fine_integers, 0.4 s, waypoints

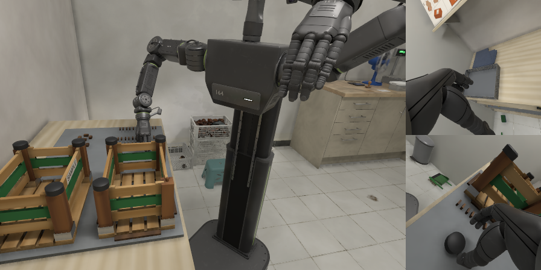R 232 -351 66, 0 -1 -100, 64 77 0, 55, tips 12 5 104, 20 73 106, 5 73 105, -8 34 55, -18 33 50. L 491 287 499, 0 0 -100, -100 0 0, 81, tips 13 10 103, 18 -89 104, 3 -90 105, -11 -90 102, -24 -88 86. Base. Camera 857 371 570, -75 -51 -42, -58 81 7
23180,-35070,6629,10767,29509,-84,5512,1232,537,10425,2001,7310,10554,512,7308,10504,-791,3423,5516,-1806,3259,4982,49099,28654,49940,22212,-22200,-33,8060,1261,1034,10330,1775,-8904,10426,338,-8953,10525,-1056,-9012,10210,-2367,-8787,8574,0,0,0

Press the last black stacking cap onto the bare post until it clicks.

22967,-35027,6020,10900,29472,-112,5531,1238,529,10425,1999,7327,10553,515,7308,10503,-790,3423,5521,-1771,3268,4908,49043,28698,49943,22215,-22204,-32,8060,1261,1034,10330,1775,-8904,10425,338,-8953,10525,-1056,-9012,10210,-2367,-8787,8574,-4,0,0
